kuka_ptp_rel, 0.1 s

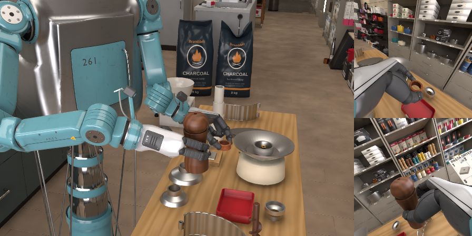R joints 39 30 -34 91 69 -37 49, 584 -81 1081, 7 91 -40, 100 -8 0, 38, tips 15 20 124, 21 72 125, 4 74 125. L joints 19 1 -42 103 -49 -99 132, 497 140 982, 77 -3 -64, -4 -100 0, 19, tips 15 -23 124, 16 -69 125, 6 -45 63. Torso joints 398. Base. Camera 1131 -717 1490, -64 67 -38, 72 70 2

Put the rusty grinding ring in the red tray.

R: GRIP(22.8)
L: PTP_REL {A1 0.62, A2 -0.34, A3 0.60, A4 -3.01, A5 0.67, A6 1.66, A7 1.04}
L: GRIP(3.6)
